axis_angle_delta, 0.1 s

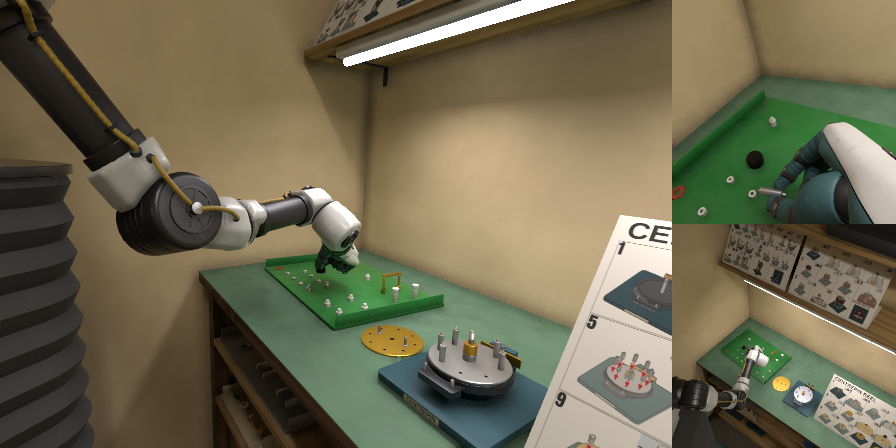R 606 -270 58, 23 67 -71, 94 -33 -1, 0, tips 15 38 124, 16 57 125, 6 44 69, -10 41 61, -21 40 55. Base. Camera -167 -672 323, 89 42 -19, 44 -90 4

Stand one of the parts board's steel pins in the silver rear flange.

position: 0.0 0.0 0.0; rotation: -0.97 -0.25 0.01 0.5; thumb: 0.0 0.4 -0.1; index: 0.1 -0.4 -0.1; middle: 0.0 0.0 0.0; ring: 0.0 0.0 0.0; little: 0.0 0.0 0.0
base: 0.0 0.0 0.0
